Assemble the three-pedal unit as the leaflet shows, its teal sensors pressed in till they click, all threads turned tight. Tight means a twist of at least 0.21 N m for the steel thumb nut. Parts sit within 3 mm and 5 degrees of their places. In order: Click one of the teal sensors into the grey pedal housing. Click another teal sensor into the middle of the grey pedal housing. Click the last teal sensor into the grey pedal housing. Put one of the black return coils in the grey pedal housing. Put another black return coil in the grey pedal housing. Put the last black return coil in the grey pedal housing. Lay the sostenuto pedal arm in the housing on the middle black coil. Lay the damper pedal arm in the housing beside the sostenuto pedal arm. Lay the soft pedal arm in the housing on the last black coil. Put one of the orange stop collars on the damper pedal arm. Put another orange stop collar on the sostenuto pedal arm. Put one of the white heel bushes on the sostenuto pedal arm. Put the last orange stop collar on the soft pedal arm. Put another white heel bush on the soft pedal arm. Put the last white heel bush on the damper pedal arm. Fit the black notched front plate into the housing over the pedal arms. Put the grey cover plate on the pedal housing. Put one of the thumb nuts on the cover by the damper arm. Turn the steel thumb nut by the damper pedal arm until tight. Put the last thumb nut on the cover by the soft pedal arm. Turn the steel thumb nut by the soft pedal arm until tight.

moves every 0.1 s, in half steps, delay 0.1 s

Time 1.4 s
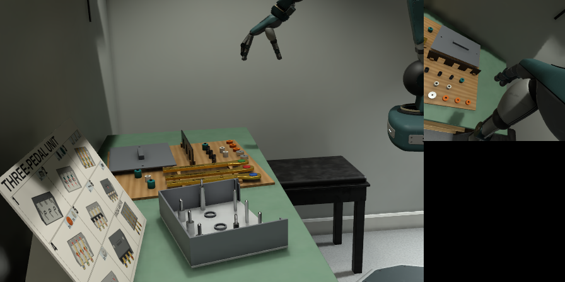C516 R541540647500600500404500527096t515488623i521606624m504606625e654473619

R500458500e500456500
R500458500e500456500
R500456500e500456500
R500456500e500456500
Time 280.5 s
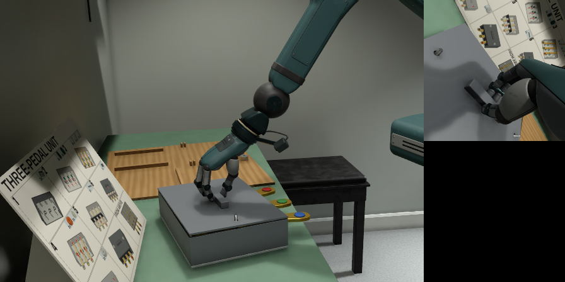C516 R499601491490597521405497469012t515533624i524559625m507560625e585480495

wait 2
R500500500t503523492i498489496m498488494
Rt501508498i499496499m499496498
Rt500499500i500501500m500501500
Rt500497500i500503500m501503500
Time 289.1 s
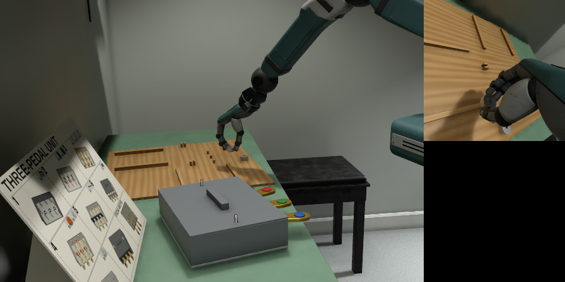C516 R509603589500600500418500557020t516528624i523563625m507563625e589491538

R469482392500482500500
R469482394498482500500
R469482392498482498500
R469480392498480500500
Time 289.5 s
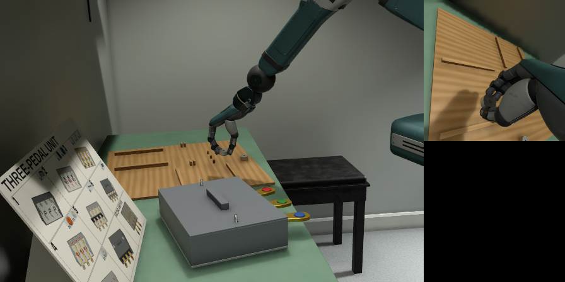C516 R503599568500600500411500546020t516528624i523563625m507563625e588486528

R469480392500480500500
R469480392500480500500
R471482392498480500500
R469482390498480500500
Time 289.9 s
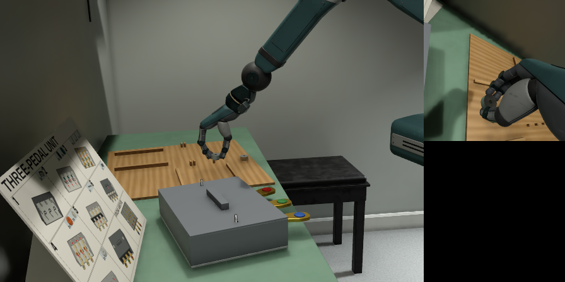C516 R498596549500600500406500535020t516528624i523563625m507563625e587483521

R469482392498480500500
R469484394498480500500
R471488400500482500500
R479504419500486500500
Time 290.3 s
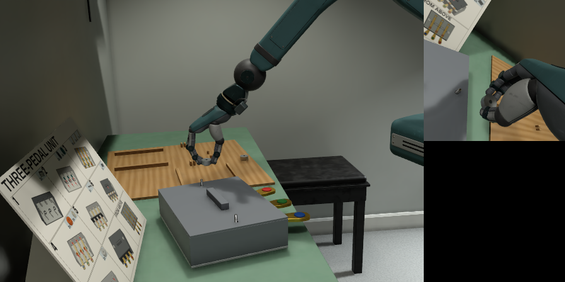C516 R492592526500600500402500520020t516528624i523563625m507563625e585481510

R486522445498490500500
R494522472
R497510488
hold
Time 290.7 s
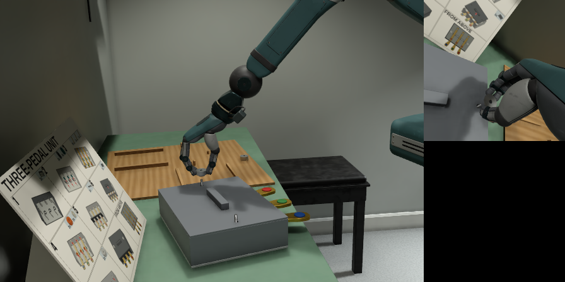C516 R490595518500600500401500516020t516528624i523563625m507563625e583483507

hold
R502504498502498500500
R502510498502496500500
R502522498t500512497i500496499m499493498
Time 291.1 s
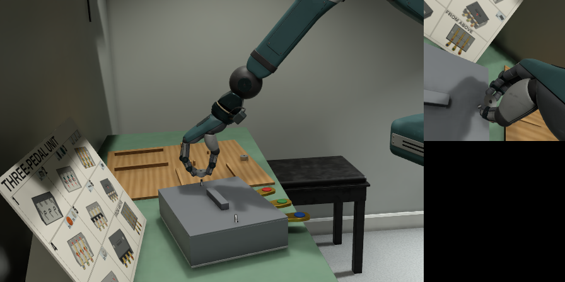C516 R490596518500600500401500515020t516528624i523563625m507563625e583483507

R500528498
R500522500
hold
R502500500
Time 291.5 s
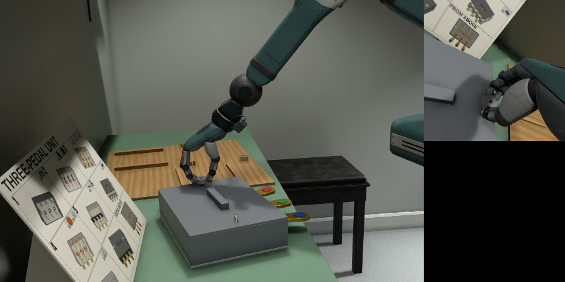C516 R490600518501600501401500514020t515529624i524563625m506564626e581485507

hold
Rt500508498i499497499m500494498
Rt500503500i500499500m500498500
Rt500499500i500501500m500501500
Rt500497500i500503500m500503500
Rt500495500i500505500m500505500
Rt500493500i500507500m500508499
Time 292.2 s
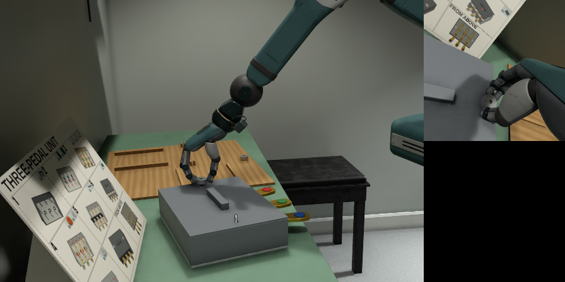C516 R490600518500600501401500514024t515526624i524565625m506566626e581485508

Rt500496500m500506499
R500500500
Rm501500500
Rm500499500
Ri500501500
hold
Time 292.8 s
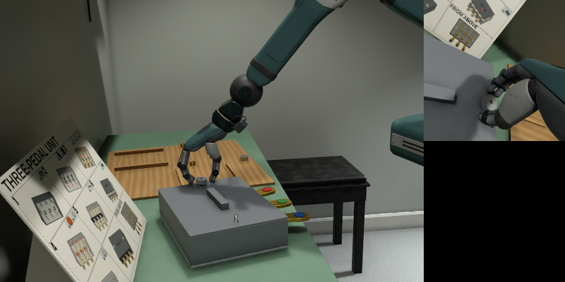C516 R490600518500600501401500514036t515521624i524572625m506572625e581485507

hold
R498500502503500516500
R496500502504502530500
R498498502504502536500
R496498500504502534500
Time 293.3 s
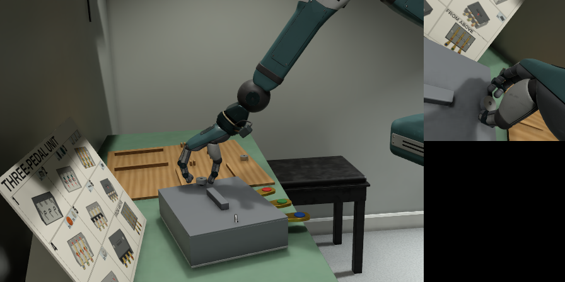C516 R489600518484599503402484515036t515521624i524572625m506572625e581485508

R491500489504498524500
R483500479501496510500
R471500482t501503500
R463500490500498500500t502506500
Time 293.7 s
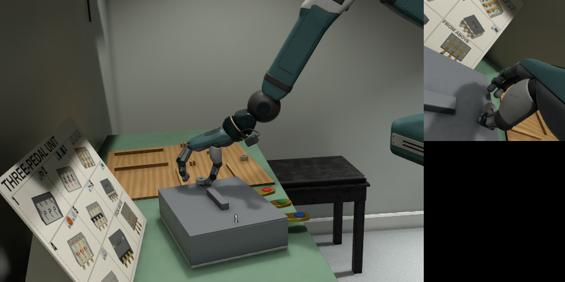C516 R486600516474597503404474513041t515516625i524572625m506572625e580486506

R464502506500500500500t501508500
R471502522500502500500t499510499
R486500531500504500500t496509499
R500500534500506500500t494504499
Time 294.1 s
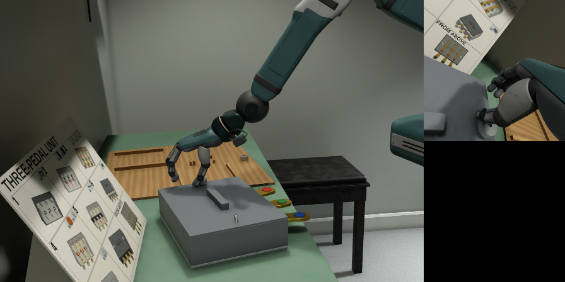C516 R480600518474597504404474514033t521524624i524572625m506572625e578489507

R516500531t492499500
R528502522500504500500t493495500
R534502506t495493501
R536504492t497491501
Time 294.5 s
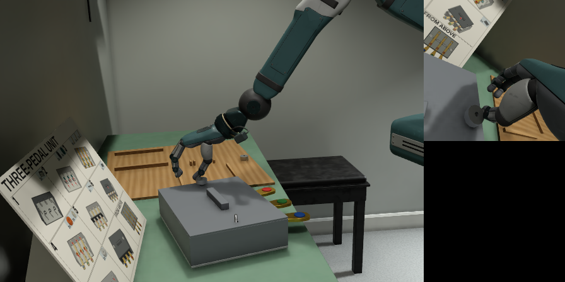C516 R484599523474596504405474518028t512530623i524572625m506572625e580487510

R528504476502496498500t500489502
R516502467502494498500t501490502
R500500464500494500500t504493501
R486500467500494500500t507497501
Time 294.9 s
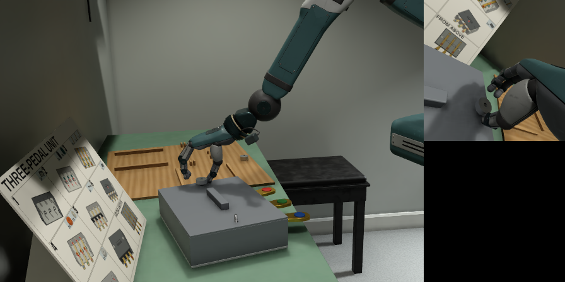C516 R488600518474597504405474515040t509517624i524572625m506572625e581485507

R472502478t508500500
R465502490t508504500
R466504506t506508500
R471504520500502500500t503511499
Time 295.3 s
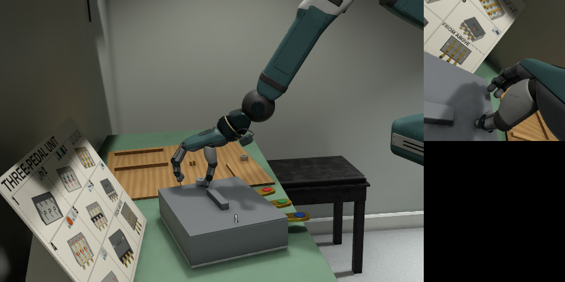C516 R483599515475597504404474513046t517511625i524572625m506572625e579487506

R484502531500504500500t499512499
R498502534500506502500t496509499
R514500533500506502500t493506500
R528502524500504500500t491500500
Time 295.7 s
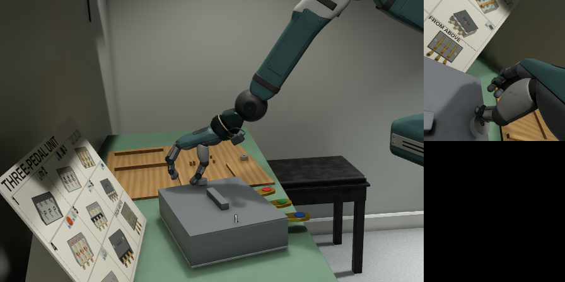C516 R481599522474596504405474517028t522529623i524572625m506572625e579489509

R536504506t491495501
R535504490t492492501
R528504476500496498500t495489502
R516502467500494498500t499487502
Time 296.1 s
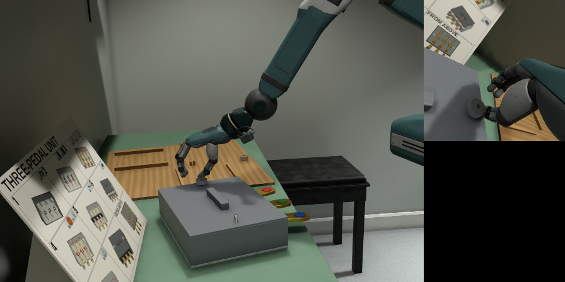C516 R487600522474597504405474517029t509528623i524572625m506572625e581486509

R500502464500494500500t503489501
R486502465500494500500t507493501
R474502476t509498501
R465502488t510503501
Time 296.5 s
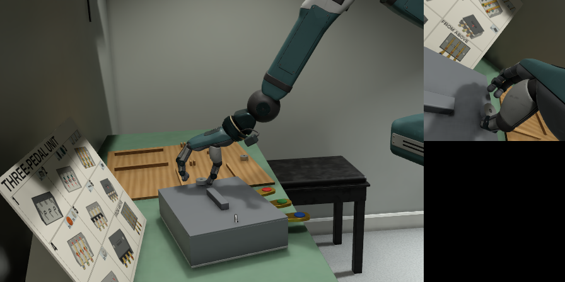C516 R486600516474597504404474513044t508513624i524572625m506572625e581486507

R464502506t509508500
R469504520500502500500t506512500
R484504531500504502500t501514499
R500502534500506502500t496511499
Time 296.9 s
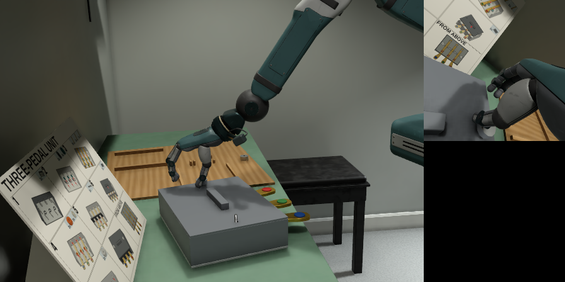C516 R480600518475597504404475515038t525519625i524572625m506572625e578489507

R514500533t494508499
R528502524500504500500t491501500
R535502508t490496501
R535502490500498498500t490492501
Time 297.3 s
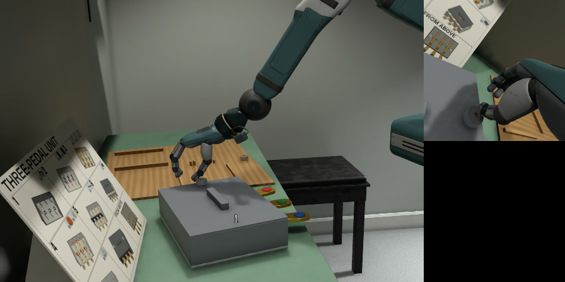C516 R484599524474596504405473518024t517533622i524572625m506572625e580487510

R528504476502496498500t493489502
R518504467500494498500t498487502
R502504462500494498500t503487502
R488502463500494500500t507491501
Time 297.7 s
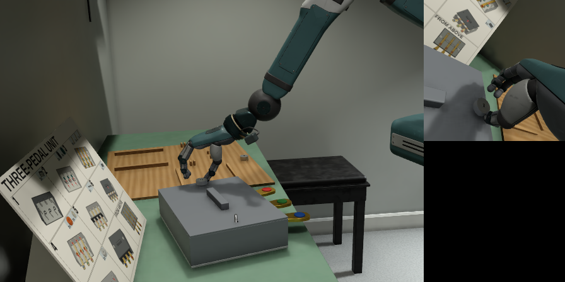C516 R488600519474597504405474516035t506522624i524572625m506572625e581486508

R472502474500494500500t510496501
R465502488t510502501
R464502506500500500500t509507501
R469504522500504500500t506511500
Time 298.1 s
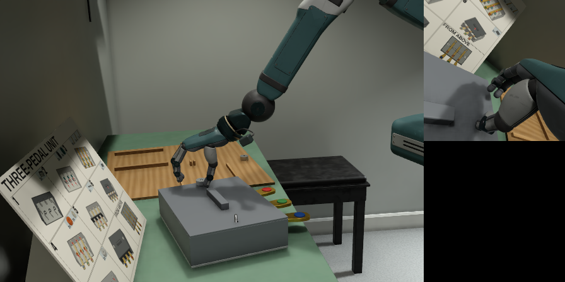C516 R483599515475597504404475512048t515509625i524572625m506572625e579487506

R482504533500506502500t501514499
R498502536500506502500t496511499
R514500533500506502500t494508499
R530502526500504500500t492501500
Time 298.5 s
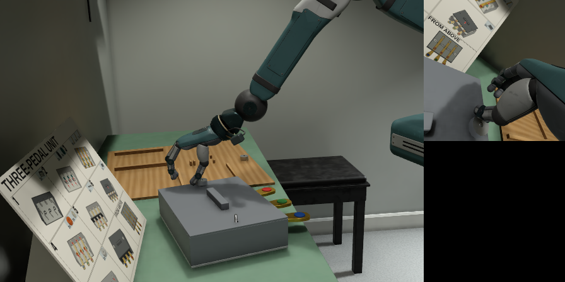C516 R480600521474597504405474516030t524527624i524572625m506572625e578489508

R537502508t490497500
R537504490t491493501
R530504474500496498500t493490502
R520504465500494498500t498487502
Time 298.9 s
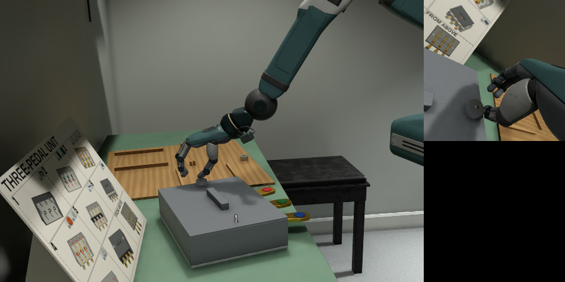C516 R487599523474596504405473518026t511531622i524572625m506572625e580486510

R501504460500492498500t502487502
R485502461500492500500t507491502
R470502472500494500500t509496501
R463502488t509502501
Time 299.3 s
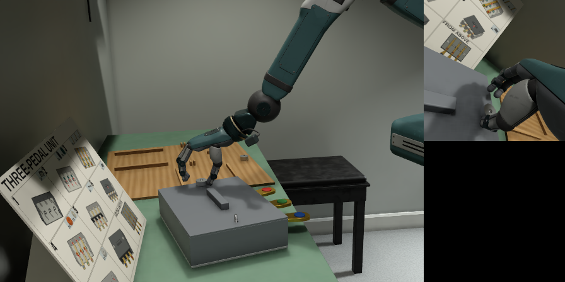C516 R486599515474597504404474513045t509512625i524572625m506572625e580486506

R462504506500500500500t509507500
R465504522500504500500t509513500
R476506534500506502500t506520500
R491506541500506504500t501525499
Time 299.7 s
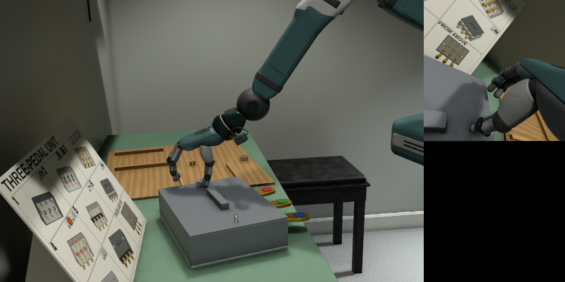C516 R481599517476597504404476514055t522502625i524572625m506572625e579488507

R506506538500506504500t495530498
R518506531t490533498
R527504518502502504500t482534497
R528502506t477533496
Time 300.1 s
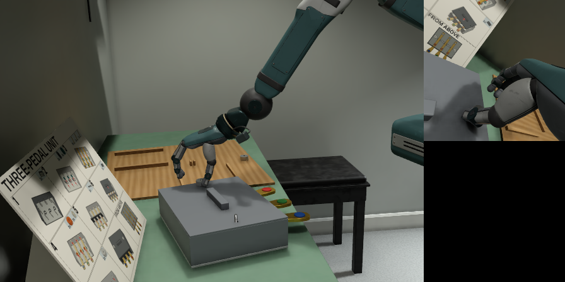C516 R484600522475597504405475518046t538511624i524572625m506572625e579488509

R521500489502496502500t475528495
R510498473502494502500t475523495
R492496466502492502500t481521494
R476496464502492500500t488518494
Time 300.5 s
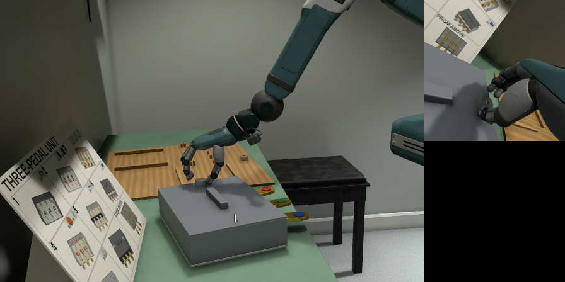C516 R490600519475597504405474516031t515526624i524572625m506572625e581485508

R460494475502494500500
R451496485500496502500t499517495
R450496505500500502500t501518495
R455498519t503522495
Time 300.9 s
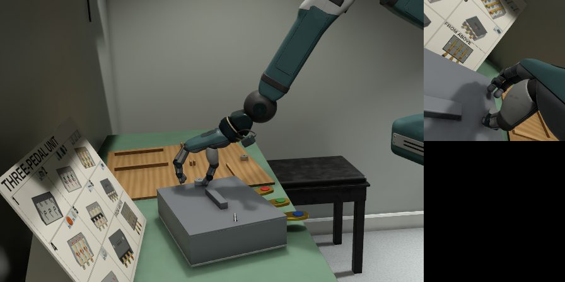C516 R484600515475597503404475513037t509520624i524572625m506572625e580487506

R471498522502502502500t499520495
Rt500504499
R500498500t504487504
R500500498t504483505
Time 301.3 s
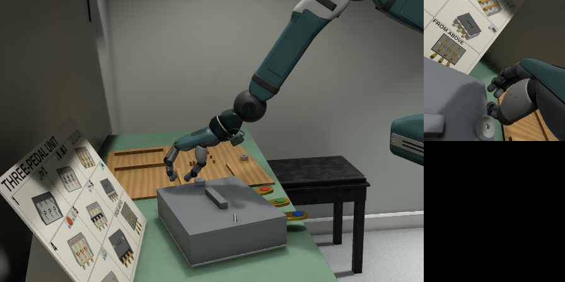C516 R479600518474597504404474514018t511539620i524572625m506572625e578490507

Rt503486503
Rt502492501
R505500508500502500500t501492501
R508502524500504500500t501491501
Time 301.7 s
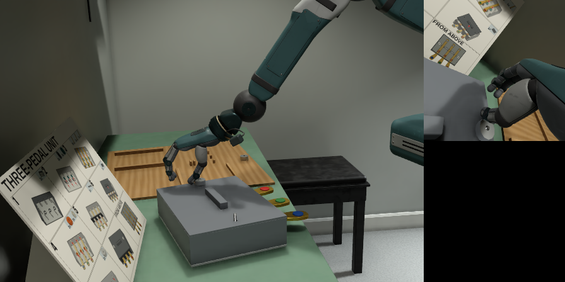C516 R479600518474597504404474514030t515527623i524572625m506572625e578490507

R516502533500506500500t500490501
R528504532500506498500t496489501
R539506519500504498500t493487502
R546506503t490482503
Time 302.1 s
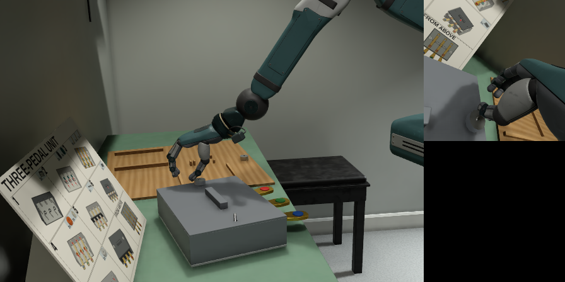C516 R481599523474596505405473517025t523532622i524572625m506572625e579489509

R545508483500498498500t489478503
R532512468500494498500t491475503
R518516465t494476502
R516516469500494496500t498474503
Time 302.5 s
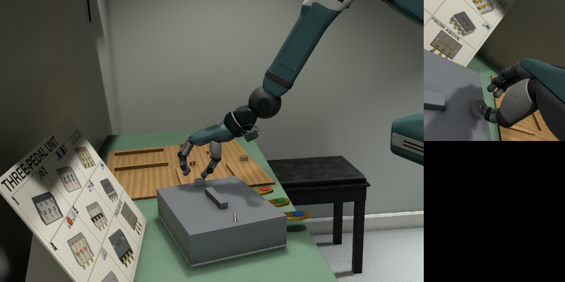C516 R488598519473596504405473516027t508530622i524572625m506572625e582484508

R517516479t503473503
Rt505500500
Rt506507500
Rt507511499
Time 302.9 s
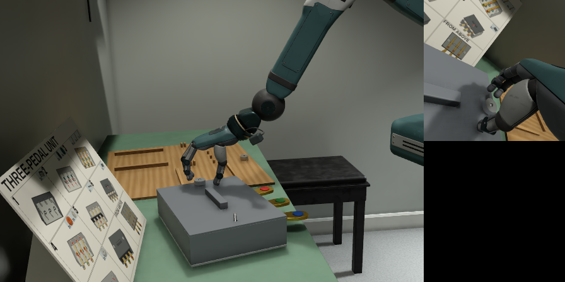C516 R490599517475597504404474514047t511510625i524572625m506572625e582484507

R500502498t505510499
Rt504508499
R500500500504496498500t500503500
R498500502507492491500
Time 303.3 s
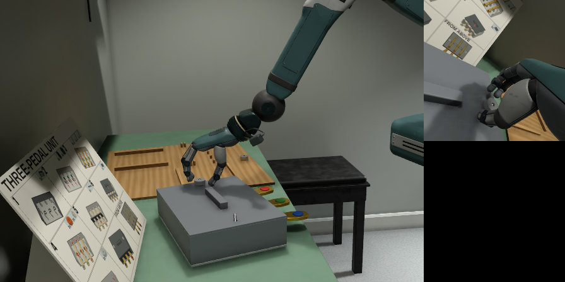C516 R490600516475597504404475513035t517522624i524572625m506572625e582484507

R494502502511488487500
R494502504517484483500
R494504504519480481500
R494502504521476481500
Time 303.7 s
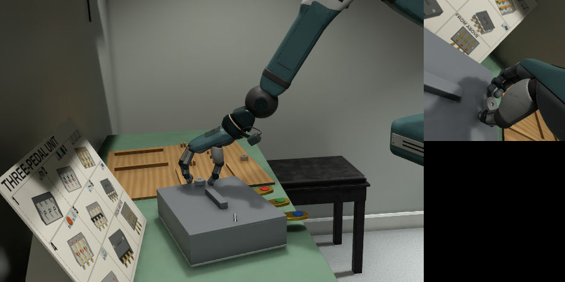C516 R489601518485598513401485500035t516522624i524572625m506572625e581485507

R496502504521476483500
R496502504519476485500
R498502502515480487500
R498502500511484491500t499500500m500499500
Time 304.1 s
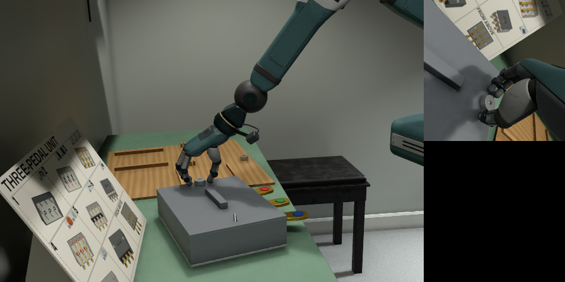C516 R489601519493597523401496485035t516522624i524572625m506572625e581486507

R498502500508488495500t499504500i500496500m500495500
R500500500506492500500
R502500500504496500500t500504500i500496500m500495500
Rt500504500i500496500m500495500
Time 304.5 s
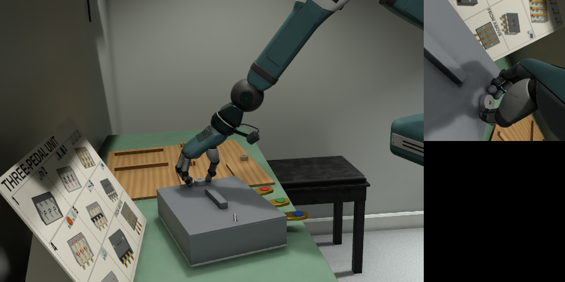C516 R489601519493596528403500477028t515525624i524569625m506567625e580486506

Rt500504500i500496500m500495500
R500500500500500500500t500499500i500496500m500495500
Ri500496500m501500500
Ri500496501m500501500
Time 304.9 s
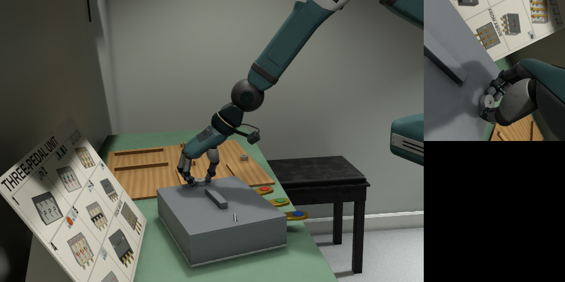C516 R489601519493596528403500477023t515526625i524565625m506563626e580486506

R500500502496506500500i500496501
R500500504488516499500t500501500i500499500m500499500
R498502506480526497500t501515496i499494497m500492497
R498502506476532496500t503528491i497487495m499486494
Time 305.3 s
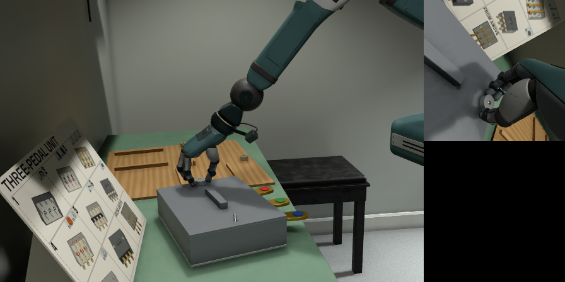C516 R488601519496598521401499486021t515526624i524562626m506563625e580487507

R498500506474534498500t504535486i497483493m499483492
R498498506474536500500t504527491i498487496m499488495
R501498508474538502500t506527490
R501498510474538504500t508530488i497487495m500486494
